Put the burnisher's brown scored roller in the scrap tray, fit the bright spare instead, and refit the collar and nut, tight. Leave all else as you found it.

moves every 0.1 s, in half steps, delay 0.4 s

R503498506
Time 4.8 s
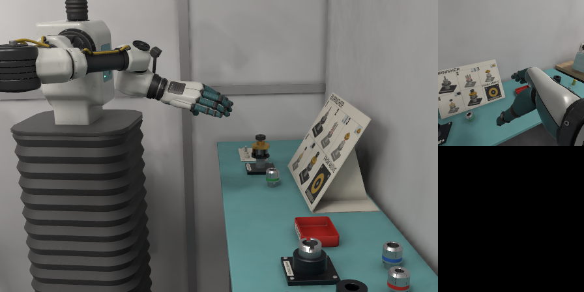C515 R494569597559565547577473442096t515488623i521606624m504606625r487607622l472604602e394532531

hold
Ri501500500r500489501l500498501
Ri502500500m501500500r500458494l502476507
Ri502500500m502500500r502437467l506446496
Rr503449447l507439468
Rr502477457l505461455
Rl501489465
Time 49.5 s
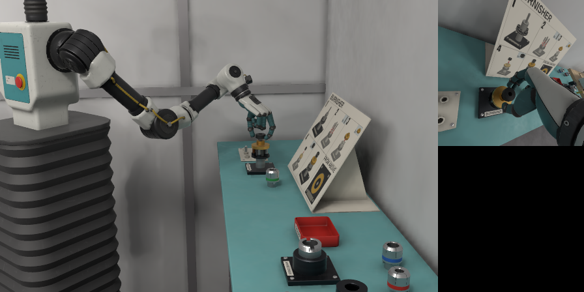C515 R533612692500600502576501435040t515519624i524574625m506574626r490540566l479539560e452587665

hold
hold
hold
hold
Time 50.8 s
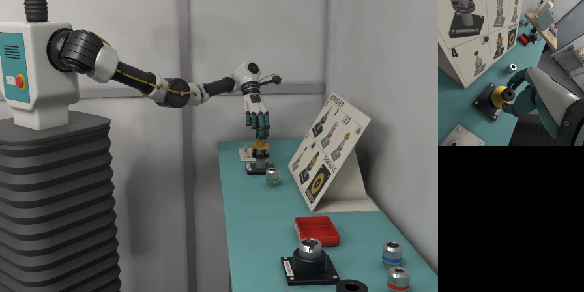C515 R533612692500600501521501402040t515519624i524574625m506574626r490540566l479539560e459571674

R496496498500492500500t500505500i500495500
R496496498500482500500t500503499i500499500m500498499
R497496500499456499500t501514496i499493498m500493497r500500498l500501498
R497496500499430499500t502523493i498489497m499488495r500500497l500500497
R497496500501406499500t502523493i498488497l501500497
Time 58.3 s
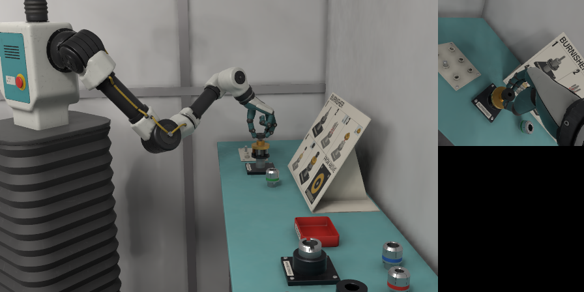C515 R533611692500600500586500551027t515526624i524568625m506567625r490541558l479540552e457596632

R499496499501438501500r500501500
R499496499501466501500t501509498i500496499m500496498
R497496500t501511497i500495499m500495498
R496496498500498500500t501509498i500496499m500496498
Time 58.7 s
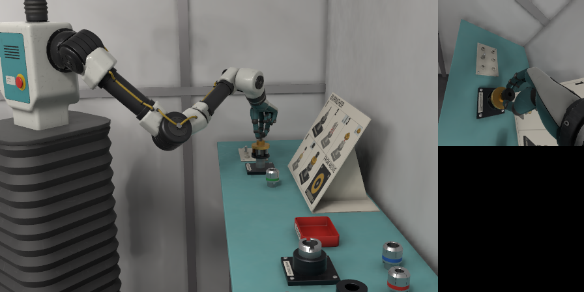C515 R533610692501600500534500594027t515525624i524568625m506567625r490542556l478541551e466588625

Rt500508498
Rt500510498i499495499m500495499
R497492500500510500500t501511498
R497488500500522500500
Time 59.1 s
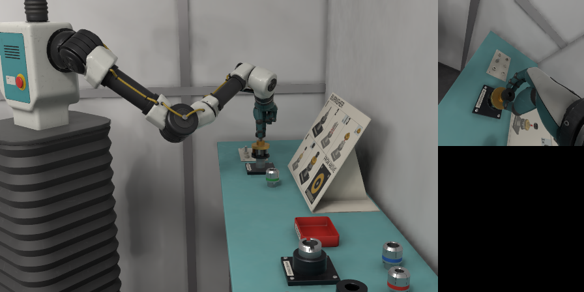C515 R533610692500600500513499599027t515526624i524568625m506567625r490543556l478541551e468585627

R496480498500540500500r499501499
R496474498500554500500t500509498
R489470488501562501500t500508498i499496499
R481470477504566502500
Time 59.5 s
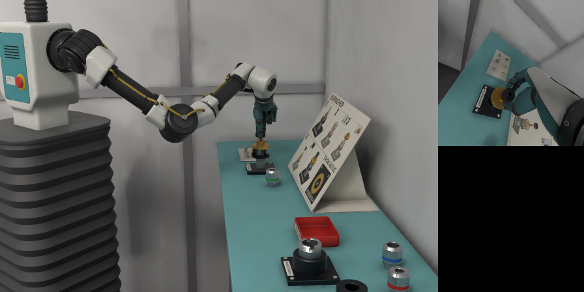C515 R533610692500600501517499599027t515526624i524568625m506568626r490543556l478541551e468586626

R471484461504568502500t500509498
R463504449503568503500i500495499
R458532441500568503500
R458552438497568500500
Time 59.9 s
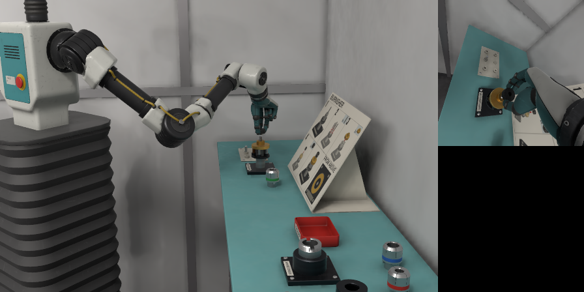C515 R532606690500600501550499586027t515526624i523569625m506567626r490543556l478541551e464590621

R458574438494568500500
R462588439494566500500
R468598448496564501500
R476598457499558501500
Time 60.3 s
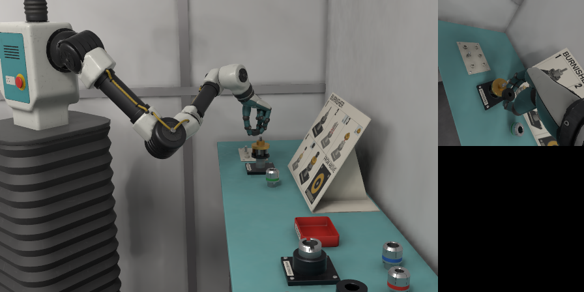C515 R526608680500600503583499555027t515525624i524568625m506567626r490543556l478541551e455596610

R484588474499542501500
R492568488499522501500t500507498i499497499m501497498
R496546498t500506499m501497499
R499528501r500499501
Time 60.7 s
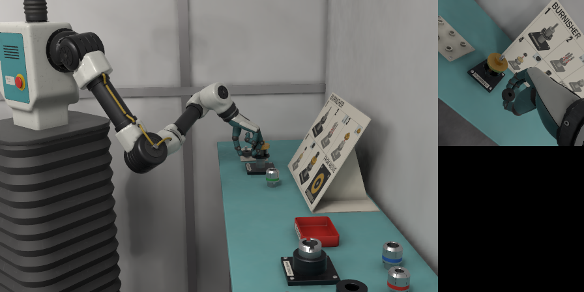C515 R519626669500600501599499514027t515525624i524568625m506567626r490543556l478541551e441605610

R499514501t501509498i499496499m500495499l501500501
Rt501512497i499495499m499494498
hold
Rr500501499l500500499
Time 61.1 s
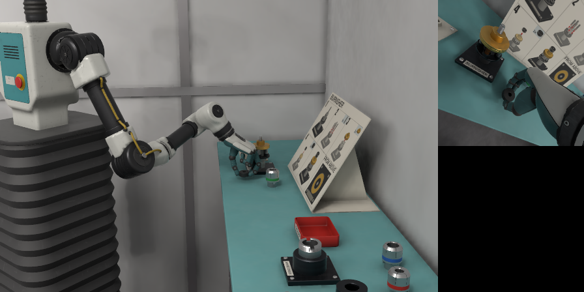C515 R518638666500600501600500500028t515525624i523568625m507568625r490543556l478541551e436608612

Ri500494499m500494498
hold
hold
hold
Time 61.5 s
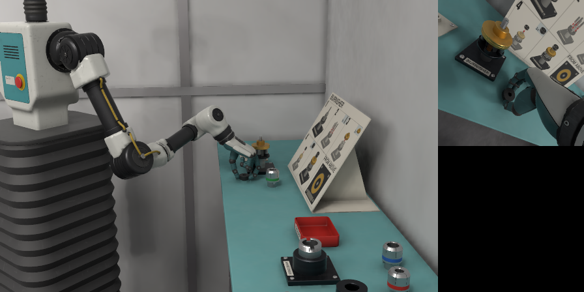C515 R518639666500600500600500500027t515526624i523568625m506567625r490542557l478541552e436608612

R499500501t500510498i499495499
Rm500495498
hold
Rt501512498
Rt501513497i499494499m500494498
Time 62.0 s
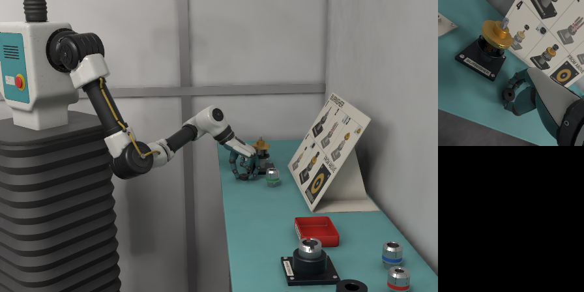C515 R518640666500600500600500500027t515526624i524568625m506567625r490543556l478541551e436608612

Rt500508498i500496499m500496499
Rt500501500i500499500m500499500
Rt500498500i500502500m500502500
Rt500496500i500504500m500504500
Rt500493500i500508500m500508500r500499501l500499501
Ri500506500m500507500r500500503
Rr500499505l500499504
Rr500497505
Rr500498505l501499506
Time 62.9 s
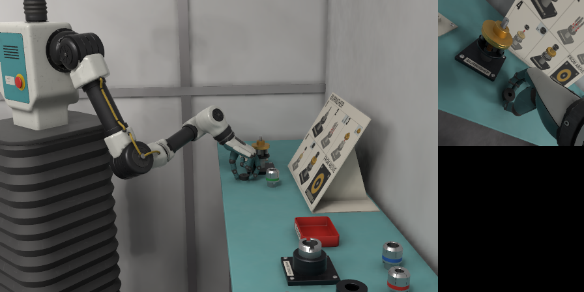C515 R518640666500600500600500500033t515522624i524571625m506570625r490543556l478541551e436608612

Rr500500503
Rr500501503l501499504
Rr500500502
hold
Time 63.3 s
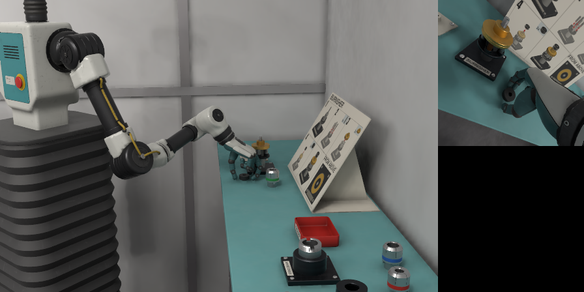C515 R518640666500600500600500500043t515517624i524576625m506576625r490541561l478540555e436608612

R499496501r500499501
R500484500
R500468500501500499500
R504446507511508495500
R507430516523518492500
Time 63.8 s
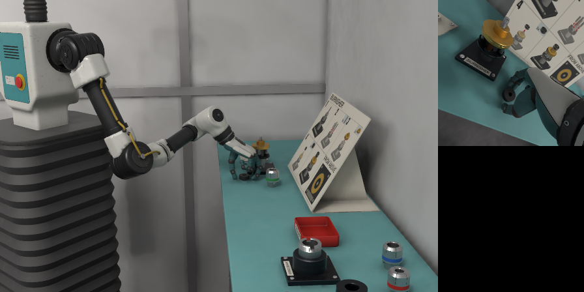C515 R518640666500600500600500500044t515517624i524576625m506576625r490541565l479539559e436608612

R511422523534528487500
R512420527540532484500
R511434526537530487500
R506450521529522490500
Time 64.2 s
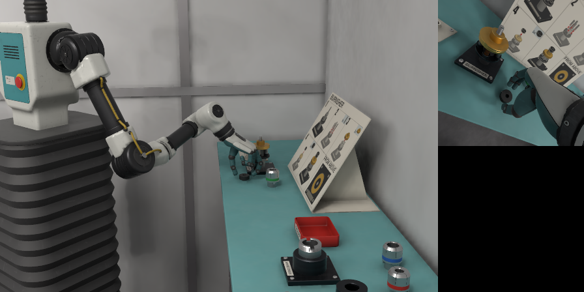C515 R519633667502600505600498497044t515517624i524576625m506576625r490540566l479539559e438607611

R502472511516512493500
R500488506
hold
R499498501500500500500
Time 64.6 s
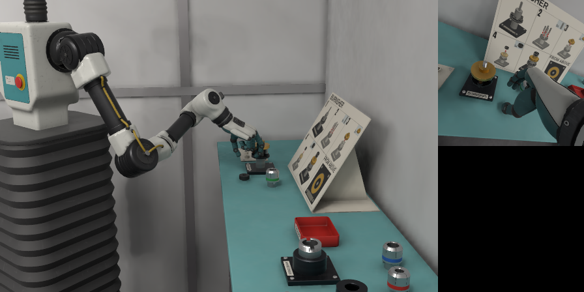C515 R522619673514595528597493476044t515517624i524576625m506576625r490540566l479539559e440606611

hold
Ri500501500
Rt500495501i499507502m500493497
Rt500485501i496517501m499476482
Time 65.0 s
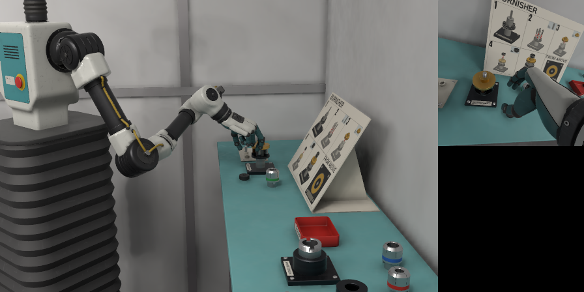C515 R522617674517593532596492472044t515517624i524576625m506576625r490540566l479539559e440606611

Rt500476500i495523500m499471466
Rt500476498i494521497m500477456
Ri495512497m501490471
Rm501498485
Rm501500495
hold
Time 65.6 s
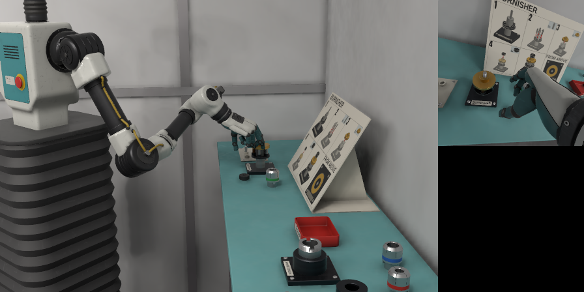C515 R522617674517593532596492472064t515494625i519601626m505546591r490540566l479539559e440606611

R500496503501502499500t500514501i499491501
R500494506509506497500t500516501i499489501m500500499
R501492510514510495500t500514501i500486501
R502492511516512493500t500512500i500488500
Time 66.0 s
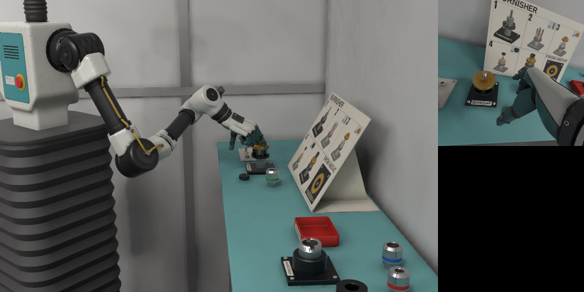C515 R522617674517593532596492472071t515488623i516605624m506544575r490540566l479539559e440606611

R504492513516514493500t500514500i500487500
R504490513516514493500t500513500i500488500
R502492514519514493500t500501500i500495500
R502492514519514493500t501513498i501485498m500500498r500500499l500500499
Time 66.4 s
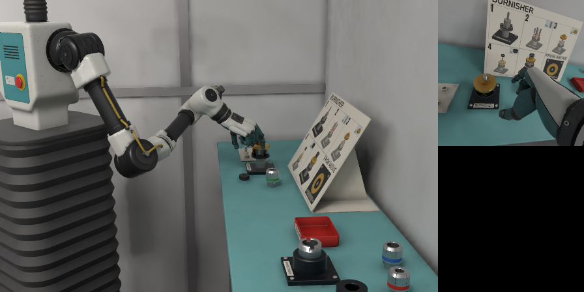C515 R523617675521590537594492466046t515505625i515589625m506544574r490540566l479539559e438607611

R504492513516514493500t500502500i500495500m499500500r500500501l500500501
R504492513516512493500t500503500m500500501r500500501
R504492513517512492500t501507499i501492499m500500501r500501500l501500500
R502492514519514493500t500499500i500501500r500501500
